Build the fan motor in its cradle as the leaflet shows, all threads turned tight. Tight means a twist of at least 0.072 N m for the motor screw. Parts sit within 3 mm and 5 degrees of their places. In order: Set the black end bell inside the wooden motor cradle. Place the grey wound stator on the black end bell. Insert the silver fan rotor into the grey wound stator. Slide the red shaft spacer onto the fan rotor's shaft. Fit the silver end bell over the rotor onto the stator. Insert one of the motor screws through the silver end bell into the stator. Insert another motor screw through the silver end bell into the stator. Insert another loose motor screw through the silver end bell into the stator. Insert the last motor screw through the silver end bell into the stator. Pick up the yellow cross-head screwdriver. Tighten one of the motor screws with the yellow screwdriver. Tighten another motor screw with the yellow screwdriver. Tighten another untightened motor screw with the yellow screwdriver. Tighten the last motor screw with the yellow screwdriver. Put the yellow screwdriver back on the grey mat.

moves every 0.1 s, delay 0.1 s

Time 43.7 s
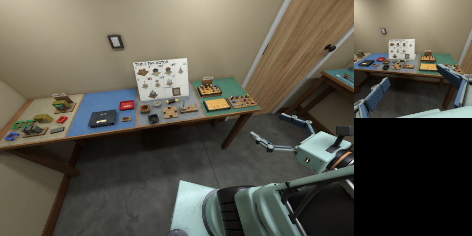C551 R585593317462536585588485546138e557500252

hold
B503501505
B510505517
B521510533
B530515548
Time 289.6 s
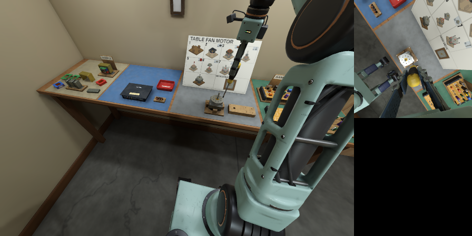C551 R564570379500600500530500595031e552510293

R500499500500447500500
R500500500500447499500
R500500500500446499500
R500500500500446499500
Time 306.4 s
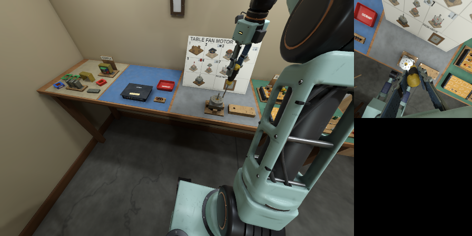C551 R565572379499600502587500550031e548509292

R500496500500484499500
R500495500500468499500
R500498500499454499500e509503502
R500500500499448499500
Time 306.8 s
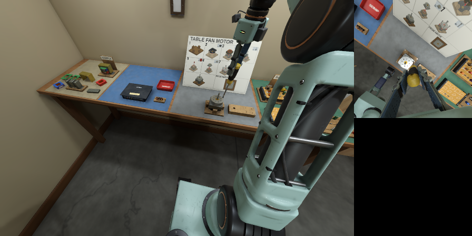C551 R564571379500600502565499576031e550509292

R501500500500447500500
R500499500500446500500
R500499500500446500500
R500500500499446499500
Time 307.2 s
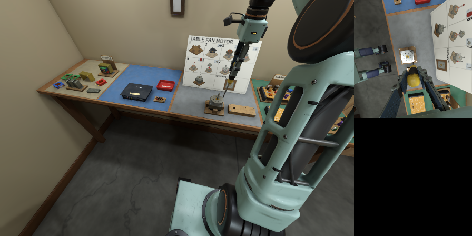C551 R565571379500600501490499600031e553510292

R501500500500447499500
R500500500500446499500
R500500499500446499500
R499500500499447500500
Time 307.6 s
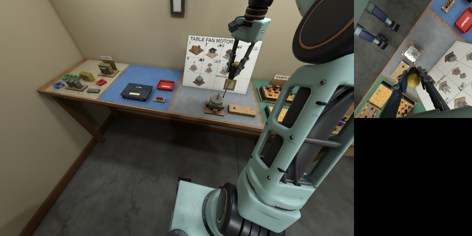C551 R565571379501600500422501562031e555510292

R500500500499446499500
R500500500500446499500
R500500500500446499500
R500499500499447500500
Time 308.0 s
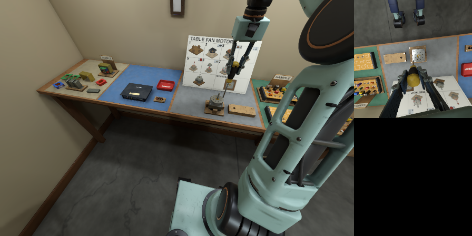C551 R565571379503600501401503487031e557510291

R500500500499446500500e511502498
R500500500500446500500
R501500500500446499500
R500500500500446499500
